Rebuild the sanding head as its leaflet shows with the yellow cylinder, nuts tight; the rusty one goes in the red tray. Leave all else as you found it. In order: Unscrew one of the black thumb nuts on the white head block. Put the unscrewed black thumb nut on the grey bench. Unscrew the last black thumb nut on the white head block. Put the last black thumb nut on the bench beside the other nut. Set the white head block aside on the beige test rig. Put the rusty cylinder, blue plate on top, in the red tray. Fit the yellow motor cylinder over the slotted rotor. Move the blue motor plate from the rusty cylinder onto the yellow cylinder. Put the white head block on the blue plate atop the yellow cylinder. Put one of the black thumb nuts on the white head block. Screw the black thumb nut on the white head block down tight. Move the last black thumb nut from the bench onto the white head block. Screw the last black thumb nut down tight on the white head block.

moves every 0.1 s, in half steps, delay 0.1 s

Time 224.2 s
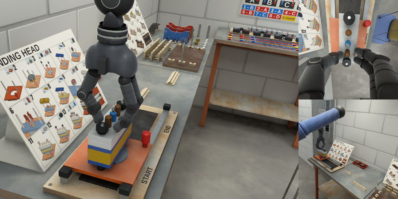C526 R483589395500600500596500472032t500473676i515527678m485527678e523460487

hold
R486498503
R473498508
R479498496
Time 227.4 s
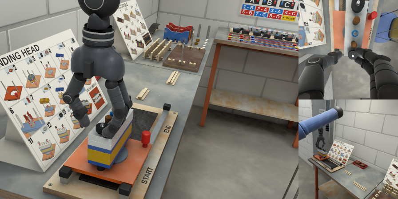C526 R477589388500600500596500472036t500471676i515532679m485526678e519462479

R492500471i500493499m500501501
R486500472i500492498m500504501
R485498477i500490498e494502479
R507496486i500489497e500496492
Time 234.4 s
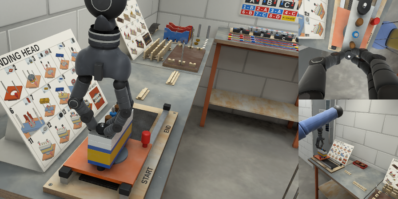C526 R480590389500600500600500492016t500480675i515517677m485519677e521460480

R504496497500538500500i500487495m500484494
R504496499500574500500t500521491i500486495m500483494e493524514
R502496500500594500500t500524489i500485494m500482493
R504496497500598500500t500526487i500483493m500479491
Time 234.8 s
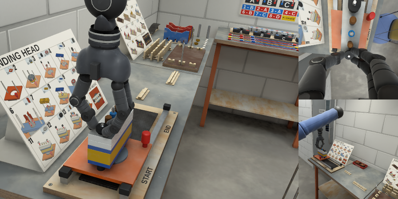C526 R480590389500600500591500459014t500480675i515516677m485519678e520463482

R504496497500598498500t500527486i500482492m500477490e490532512
R502496498500592498500
R501496496500560500500
hold
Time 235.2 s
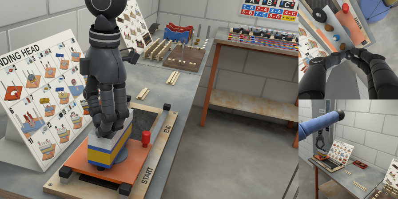C526 R480590390500600500548500412014t500481675i515515676m485519678e519469485

hold
R499496496502504500500
hold
hold
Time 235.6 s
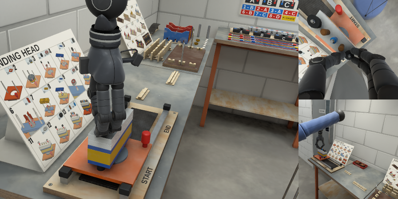C526 R480590390500600500544500410014t500481675i515515676m485519678e518469484

Rt500521491i500487495m500481493
R501494496t500507497i500496498m500493498
Rt500499500i500501500m500501500
Rt500498500i500502500m500502500
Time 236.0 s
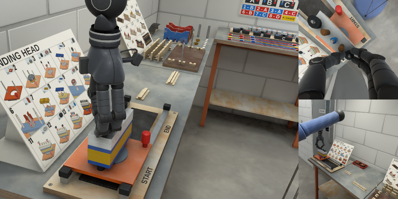C526 R480590390500600500544500410017t500479676i515516677m485521678e518469484

Rt500497500i500504500m500503500
R499496494t500497500i500505500m500503500
Rt500488500i500516500m500511499
Rt500490501i500518501m500510500
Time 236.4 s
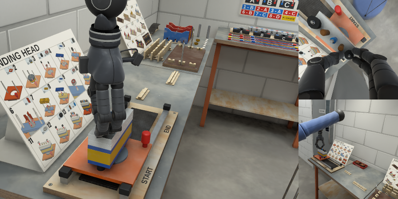C526 R480589389500600500543500410029t500473676i515523677m485526678e518469484

Ri500513501m500507500
Ri500504501
Rt500499500i500499500
Rt500499500i500498500
R502494498
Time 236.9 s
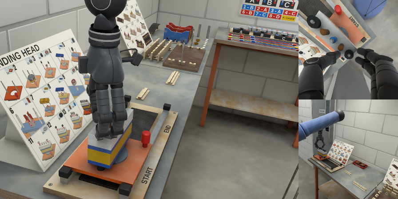C526 R480589389500600500543500410045t500466677i515534678m485533678e518469484

R502482498
R502462498
R504430497
R505402497e528444504
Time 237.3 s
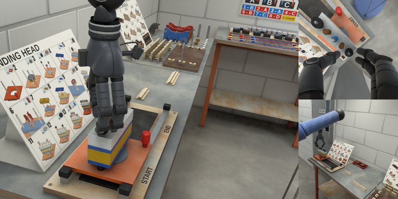C526 R480582389500600500543500410045t500466677i515533678m485533678e520464485

R521384492e533432503
R538384486500500500500e539428500
R559402479e551408489
R571426477e563392479
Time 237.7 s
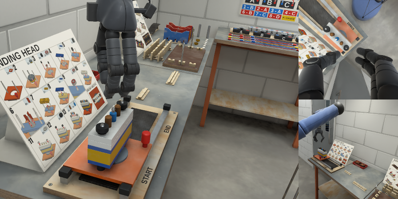C526 R487559387499600500543500410045t500466677i515533678m485533678e530447485

R563452479e547422482
R544474485e521468494
R519492494
R506498499
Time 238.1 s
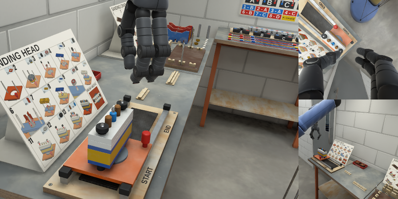C526 R497552384499600500543501410045t500466677i515533678m485533678e536436482

hold
hold
R505496495
hold
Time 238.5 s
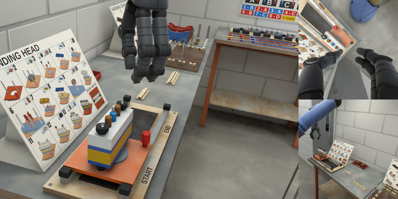C526 R497553384500600500543500410045t500466677i515533678m485533678e536436482

hold
hold
hold
hold
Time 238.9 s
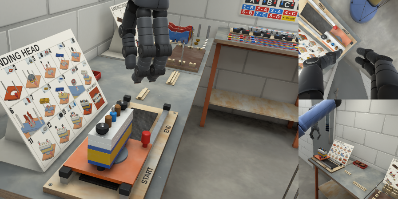C526 R497553384500600500543500410045t500466677i515533678m485533678e536436482

hold
hold
hold
hold
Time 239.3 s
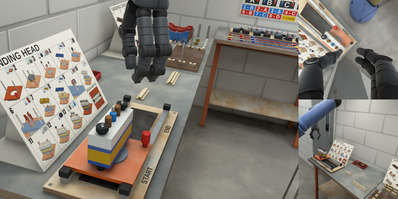C526 R497553384500600500543500410045t500466677i515533678m485533678e536436482

hold
hold
hold
hold
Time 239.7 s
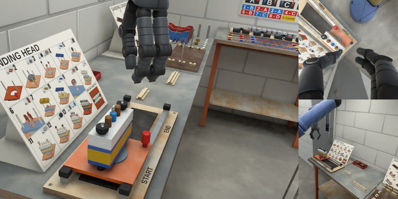C526 R497553384500600500543500410045t500466677i515533678m485533678e536436482

done
